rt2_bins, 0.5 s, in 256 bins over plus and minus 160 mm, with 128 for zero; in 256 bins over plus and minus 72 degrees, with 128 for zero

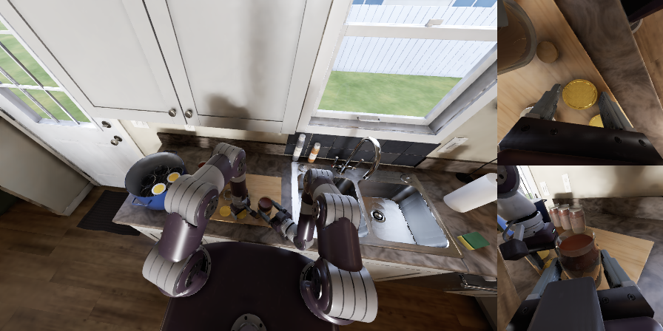R 382 -39 116, 68 68 -26, 71 -71 0, 75. L 373 96 35, 1 0 -100, -70 72 -1, 71. Base. Camera 20 9 903, 62 8 -78, 12 -99 0

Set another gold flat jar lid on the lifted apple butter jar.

0 128 128 128 128 128 128 81 128 128 138 128 128 128 119 128 128 128
